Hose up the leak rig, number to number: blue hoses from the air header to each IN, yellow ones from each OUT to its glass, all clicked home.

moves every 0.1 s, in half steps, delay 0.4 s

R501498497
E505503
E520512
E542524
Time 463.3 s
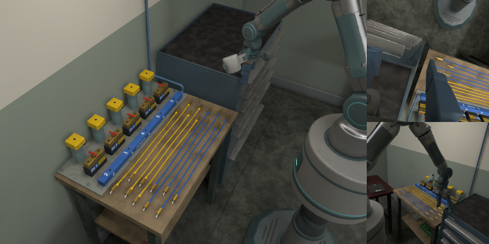C544 R574721538501600499456500410090e615587489

E568539
E594554
E618569
E639581
E656592
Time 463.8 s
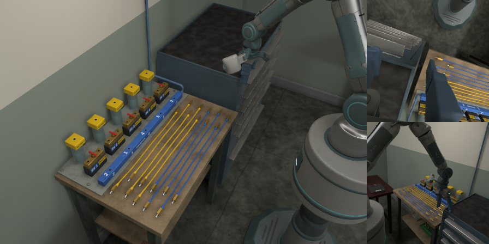C544 R574721538501600499456500410090e615587489

E670599
E680605
E685608
E686608
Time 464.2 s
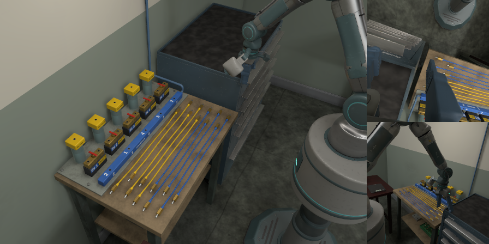C544 R574721538501600499456500410090e615587489

E681606
E673601
E659593
E642583
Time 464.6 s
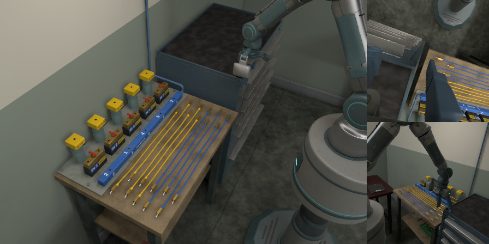C544 R574721538501600499456500410090e615587489

E622571
E598557
E572542
E544526
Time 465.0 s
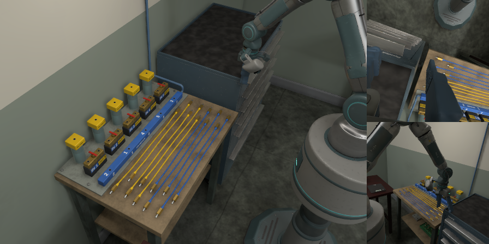C544 R574721538501600499456500410090e615587489

hold
hold
hold
hold
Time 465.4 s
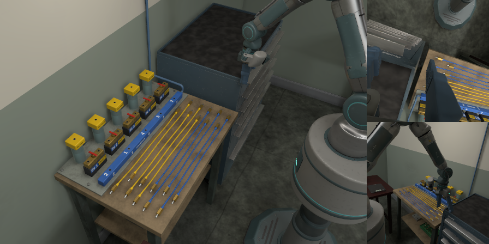C544 R574721538501600499456500410090e615587489

hold
hold
R501462497501500502460
R499426494503500505460
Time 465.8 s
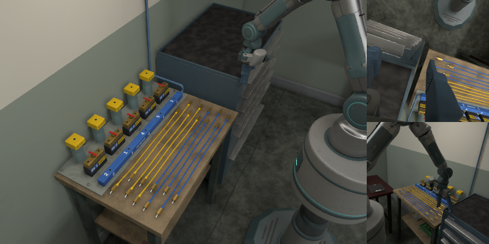C544 R574721538501600499456500410090e615587489

R491396476506502508460
R483390450507502510460
R469396424506502513465
R462412404505502513500
R455428390507502512500
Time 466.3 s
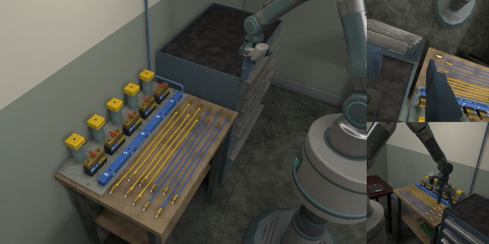C544 R573712538498600500455500411081e618583485

R452436385508502514500
R451442381506502515500
R451446380505502516500
R451448380504502514500
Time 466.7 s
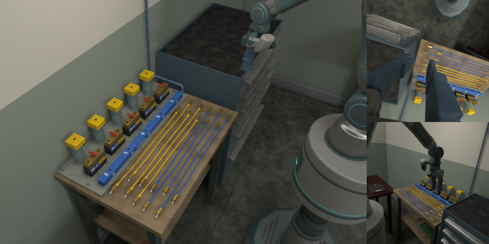C544 R566692522490599506454500411034e628573467

R454450386503502512500
R460456403503502510500
R471466427501500506500
R484482458
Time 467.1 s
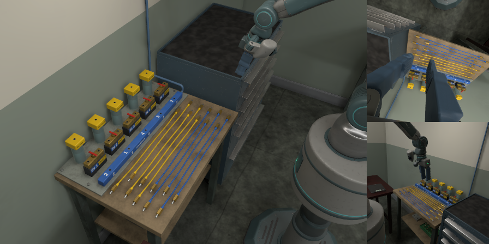C544 R556680498480597512452501412034e639568451

hold
R500498500
R501498502498500501500
B501501500
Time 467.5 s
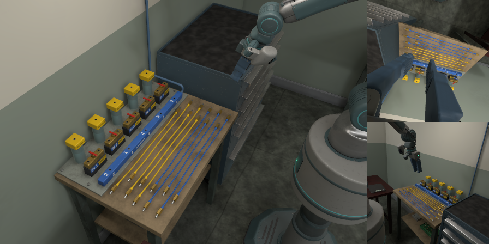C544 R549672480475596516451501413034e645567445

B506507500
B515519500
B524532500
B531540500
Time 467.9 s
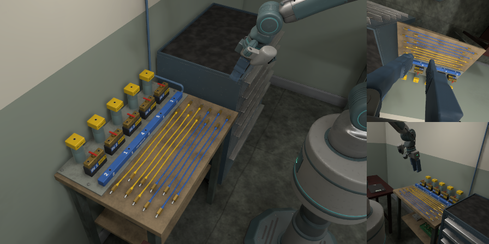C544 R548672479475596515451500413034e645567445

B533543500
B530539500
B524531499
B514518500
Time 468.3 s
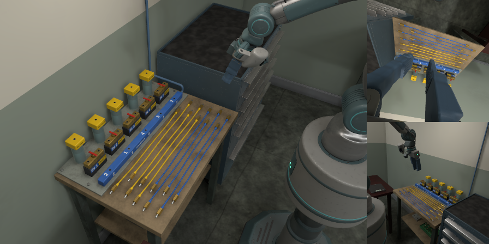C544 R538672474474596514451500413034e637567441

hold
hold
R505496502
hold
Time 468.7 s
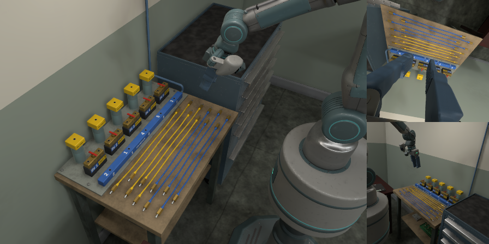C544 R520672465475596515451501413034e620567432

hold
hold
hold
hold
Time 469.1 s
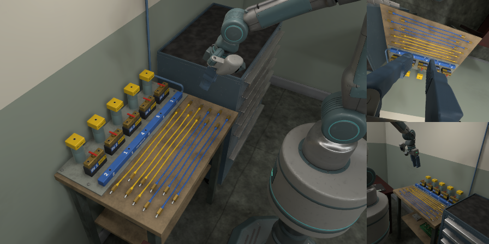C544 R521672466475596514451500413034e618567431

R502504499
R502512499e497514502
R502522499e498528501
R503532501e500540500
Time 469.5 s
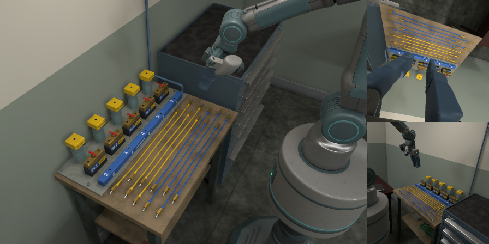C544 R521672465475596514451500413034e618567431

R503540501e498542501
R502550499e494544501
R502552499e492544502
R502546499e497544502
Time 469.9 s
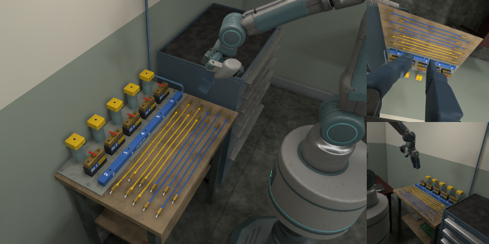C544 R520676465475596514451500413034e617570431

R504540500e500544500
R503538498e500544500
R502540499e498544501
R502542499e497544502
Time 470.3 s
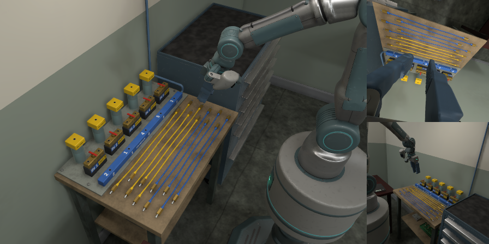C544 R520687465475596514451500413034e617579431

R503540501e498544501
R503542501e498544501
R502542499e498544501
R502540499e498544501
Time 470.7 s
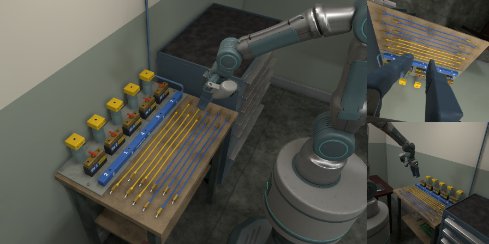C544 R520696465475596514451500413034e617588431

R502540499e498544501
R502542499e498544501
R502542499e498544501
R502540499e500544500
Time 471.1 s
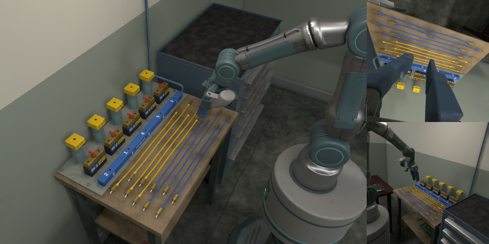C544 R520705465475596514451500413034e617597431

R503540501e500544500
R503540501e498544501
R502542499e498544501
R502542499e498544501
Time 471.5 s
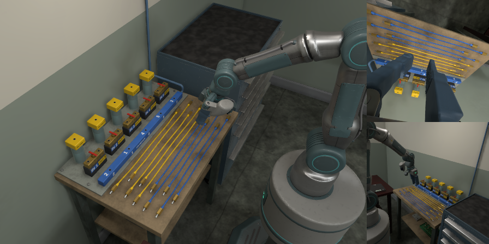C544 R520714465475596514451500413034e617606431

R502540499e500544500
R502532499e502544499
R502524499e503538498
R502514499e502524499
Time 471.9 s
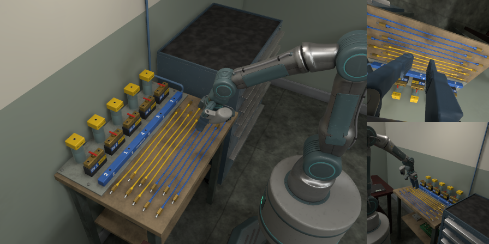C544 R520723465475596514451500413034e617615431

hold
hold
R501510543495520498496
R499524588490542499500
